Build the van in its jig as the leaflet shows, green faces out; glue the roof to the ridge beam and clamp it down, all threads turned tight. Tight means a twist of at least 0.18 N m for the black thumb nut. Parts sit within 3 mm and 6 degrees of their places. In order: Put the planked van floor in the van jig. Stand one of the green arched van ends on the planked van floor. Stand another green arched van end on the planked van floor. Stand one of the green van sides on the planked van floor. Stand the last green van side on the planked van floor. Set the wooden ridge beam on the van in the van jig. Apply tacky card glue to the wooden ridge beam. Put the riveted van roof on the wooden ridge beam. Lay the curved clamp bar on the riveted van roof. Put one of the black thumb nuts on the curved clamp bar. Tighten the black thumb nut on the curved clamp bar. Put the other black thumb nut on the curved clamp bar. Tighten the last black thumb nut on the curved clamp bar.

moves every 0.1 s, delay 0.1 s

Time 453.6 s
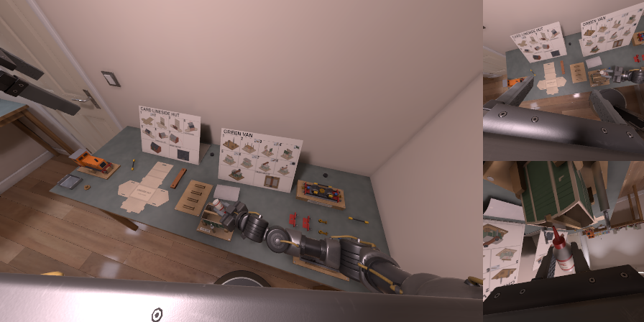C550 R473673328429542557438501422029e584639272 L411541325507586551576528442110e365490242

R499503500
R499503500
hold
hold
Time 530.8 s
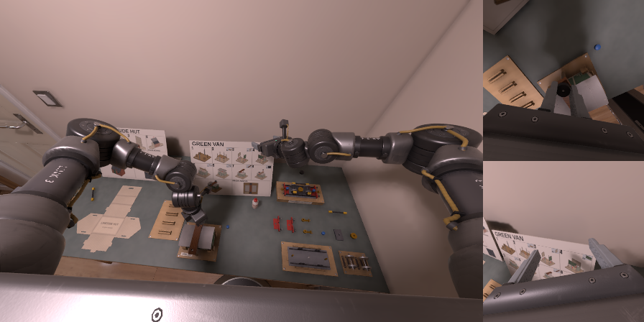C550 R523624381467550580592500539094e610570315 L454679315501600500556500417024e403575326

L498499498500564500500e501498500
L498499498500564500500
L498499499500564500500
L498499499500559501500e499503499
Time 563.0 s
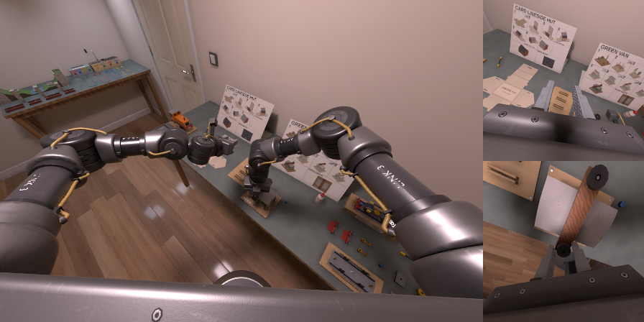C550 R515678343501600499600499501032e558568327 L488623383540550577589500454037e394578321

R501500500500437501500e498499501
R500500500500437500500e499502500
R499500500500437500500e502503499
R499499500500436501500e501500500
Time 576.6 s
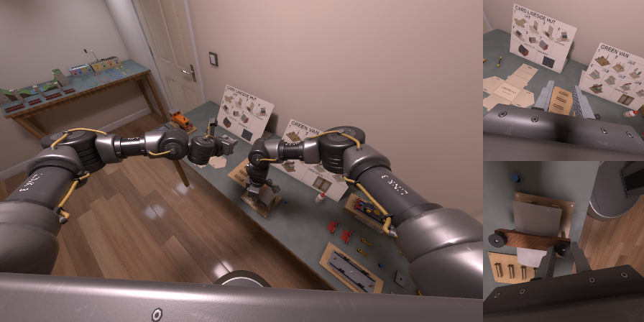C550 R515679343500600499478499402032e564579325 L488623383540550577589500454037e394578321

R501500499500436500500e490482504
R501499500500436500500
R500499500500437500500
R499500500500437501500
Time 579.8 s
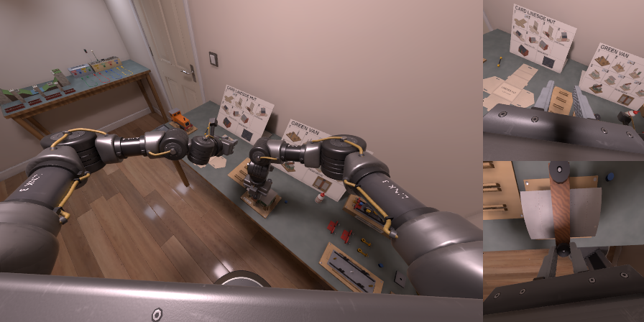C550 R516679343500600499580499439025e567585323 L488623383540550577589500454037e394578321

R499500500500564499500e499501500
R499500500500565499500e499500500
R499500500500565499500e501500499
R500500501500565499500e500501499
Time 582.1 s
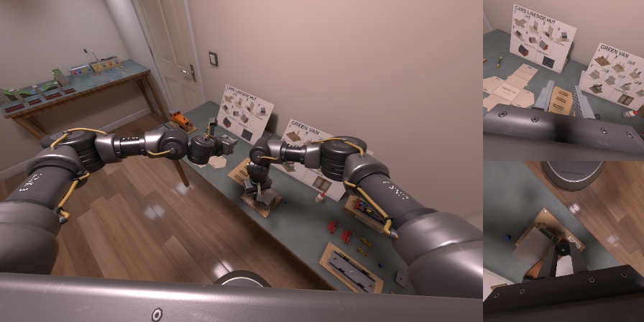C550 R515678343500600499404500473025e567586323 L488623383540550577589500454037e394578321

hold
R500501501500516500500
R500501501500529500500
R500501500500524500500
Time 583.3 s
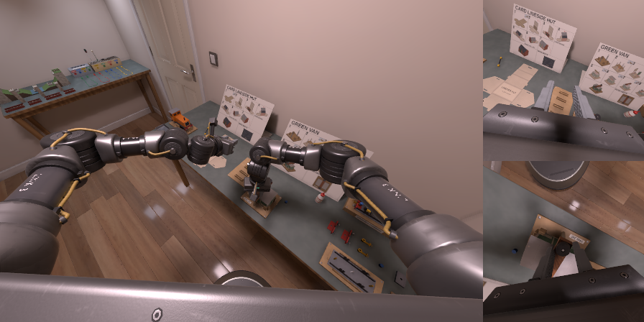C550 R515679343500600499400500502036e567588322 L488623383540550577589500454037e394578321

R500492500e500491503
R501484500500500500540e503484505
R506476497503496500540e512477507
R514471494506491500540e523471507
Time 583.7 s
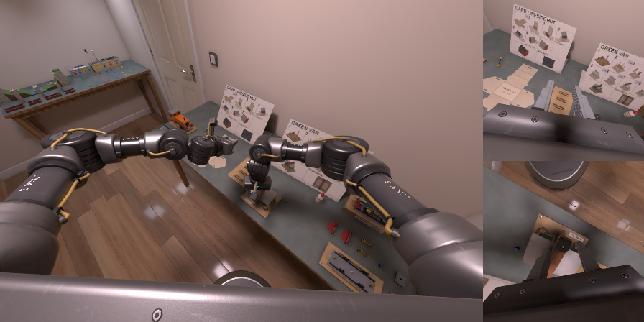C550 R516675343500600500400500501057e568585323 L488623383540550577589500454037e394578321

R528475488511483500500e540473503
R540482482516476501500
R545490478518472503500
R544493478518471505500
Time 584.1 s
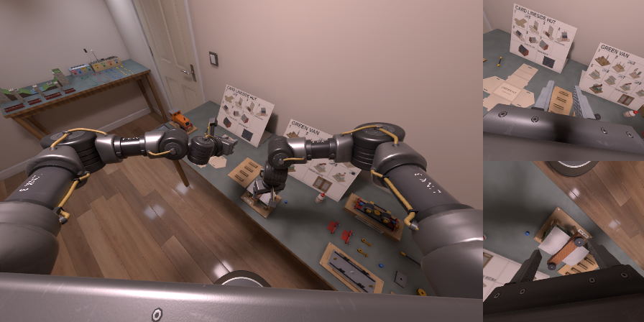C550 R528665337497598518403501475089e583576324 L488623383540550577589500454037e394578321

R542496478517472507500e585513459
R538498478515473508500e590519443
R531498482512478507500e575517441
R523498487510484506500e556511448
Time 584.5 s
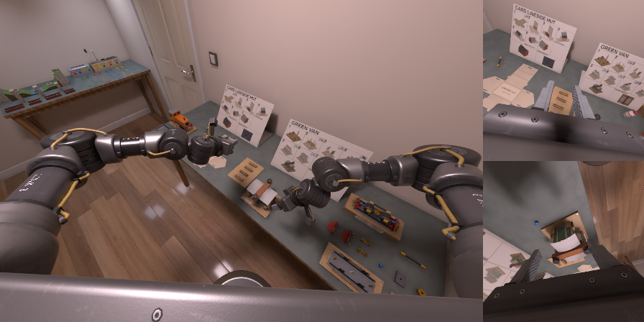C550 R544664329477591534420503440089e616580309 L488623383540550577589500454037e394578321

R512499493506491504500
R505500497503495502500
hold
hold
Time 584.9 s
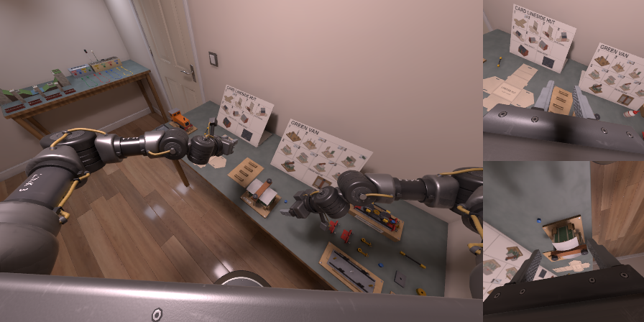C550 R549663326469587538427504431089e632582294 L488623383540550577589500454037e394578321

hold
hold
hold
hold
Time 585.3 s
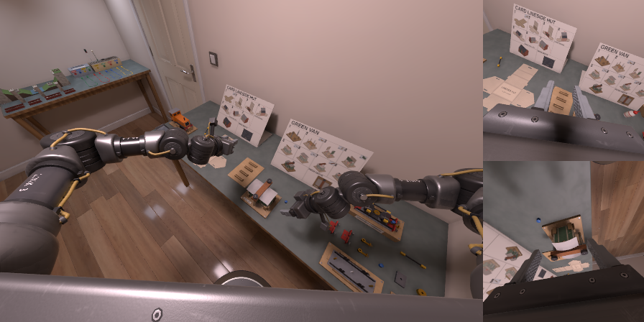C550 R549663326468587538427504431089e632582294 L488623383540550577589500454037e394578321

hold
hold
hold
hold
hold
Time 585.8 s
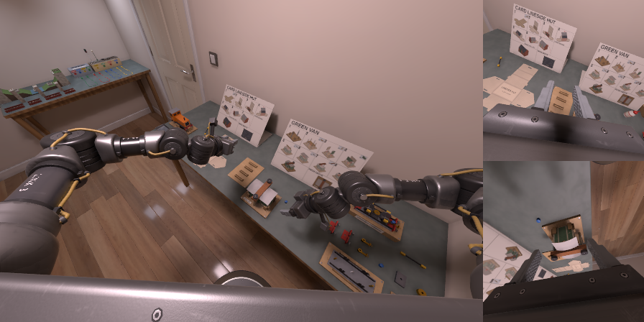C550 R549663326469587538427504431089e632582294 L488623383540550577589500454037e394578321

hold
hold
hold
hold
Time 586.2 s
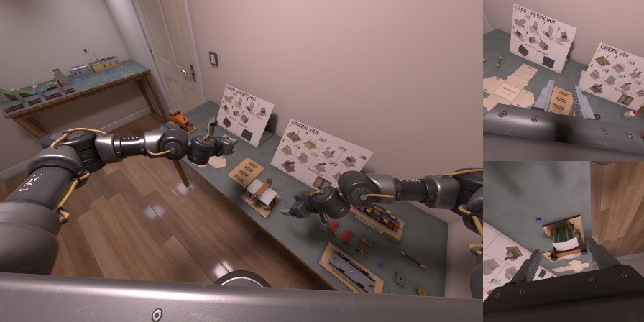C550 R549663326469587538427504431089e632582294 L488623383540550577589500454037e394578321

hold
hold
hold
hold
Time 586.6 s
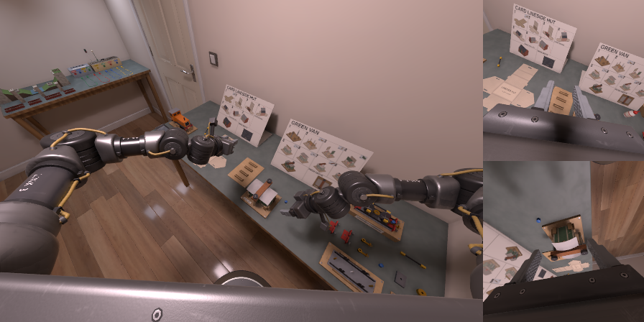C550 R549663326469587538427504431089e632582294 L488623383540550577589500454037e394578321

done
